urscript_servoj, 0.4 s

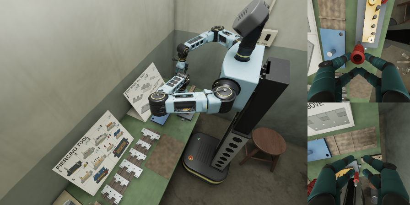R joints 80 53 -89 116 -99 86 -16, 421 -183 221, 0 0 -100, -19 -98 0, 18, tips 18 -17 131, 19 17 131, -19 17 131, -19 -16 131. L joints 87 33 -106 126 -103 78 -81, 320 64 187, 0 0 -100, -100 -7 0, 21, tips 18 17 130, 19 -21 131, -19 -5 127, -19 5 126. Torso joints 791. Base. Camera 84 742 1002, 37 -54 -75, -87 -49 -8
servoj([1.3958, 0.9311, -1.5564, 2.0197, -1.7204, 1.5038, -0.2846]) # right
rq_move(215) # right
set_thumb([0.018, -0.017, 0.131]) # right
set_index([0.019, 0.017, 0.131]) # right
set_middle([-0.019, 0.017, 0.131]) # right
set_ring([-0.019, -0.016, 0.131]) # right
servoj([1.5174, 0.5738, -1.8417, 2.1994, -1.7900, 1.3553, -1.4143]) # left
rq_move(207) # left
set_thumb([0.018, 0.017, 0.130]) # left
set_index([0.019, -0.021, 0.131]) # left
set_middle([-0.019, -0.005, 0.127]) # left
set_ring([-0.019, 0.005, 0.126]) # left
set_torso([0.791])
set_base([0.000, 0.000, 0.0000])

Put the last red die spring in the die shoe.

set_index([0.019, 0.016, 0.131]) # right
set_ring([-0.019, -0.017, 0.131]) # right
servoj([1.4773, 0.5615, -1.8786, 2.1694, -1.8473, 1.3225, -1.4145]) # left
rq_move(242) # left
set_thumb([0.018, -0.004, 0.121]) # left
set_index([0.019, 0.015, 0.111]) # left
set_middle([-0.019, 0.013, 0.115]) # left
set_ring([-0.019, -0.013, 0.115]) # left
set_base([0.000, 0.000, -0.0004])
